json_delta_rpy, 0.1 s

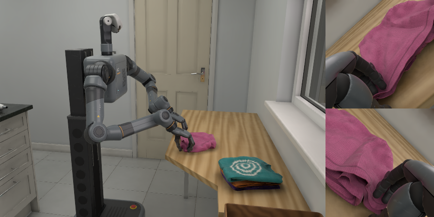R 503 -129 18, 9 2 -100, 98 16 9, 27, tips 16 25 123, 25 68 125, 6 69 124, -14 66 121. L 453 107 18, 7 -2 -100, -99 14 -8, 25, tips 17 -26 124, 25 -68 125, 6 -68 125, -14 -66 121. Base. Camera 576 -1524 614, -13 96 -26, 99 14 0

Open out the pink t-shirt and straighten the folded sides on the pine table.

{"right": {"position": {"x": 0.4, "y": 0.0, "z": -0.1}, "grip": 0.00, "thumb": {"thumb_x": 1.6, "thumb_y": 11.1, "thumb_z": -4.6}, "index": {"index_x": -0.6, "index_y": -6.2, "index_z": -2.1}, "middle": {"middle_x": 0.0, "middle_y": -3.6, "middle_z": -1.5}}, "left": {"position": {"x": 1.2, "y": -0.1, "z": 0.0}, "grip": 0.00, "thumb": {"thumb_x": 1.2, "thumb_y": -10.4, "thumb_z": -5.2}, "index": {"index_x": -0.1, "index_y": 6.2, "index_z": -2.1}, "middle": {"middle_x": 0.0, "middle_y": 3.2, "middle_z": -1.5}, "ring": {"ring_x": -0.3, "ring_y": 1.2, "ring_z": 0.0}}}
